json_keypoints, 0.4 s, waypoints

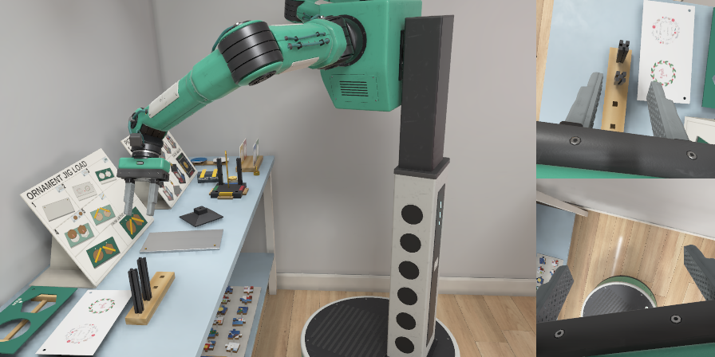R 229 -546 466, 30 -20 -93, -66 -75 -6, 110. L 329 728 240, -21 50 -84, 92 39 0, 44. Base. Camera -455 1359 637, 52 -78 -33, -84 -54 -5
{"right": {"points": [192.6, -522.1, 578.2, 271.7, -496.9, 469.9, 186.1, -594.5, 462.6]}, "left": {"points": [353.5, 668.1, 341.0, 358.4, 740.5, 240.2, 298.9, 715.6, 240.0]}, "base": [0.0, 0.0, 0.000]}

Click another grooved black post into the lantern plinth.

{"right": {"points": [192.9, -522.4, 577.8, 271.9, -497.0, 469.4, 186.2, -594.5, 462.1]}, "left": {"points": [342.0, 698.8, 282.4, 343.6, 771.4, 181.6, 285.2, 744.0, 181.5]}, "base": [0.1, 0.1, 0.000]}
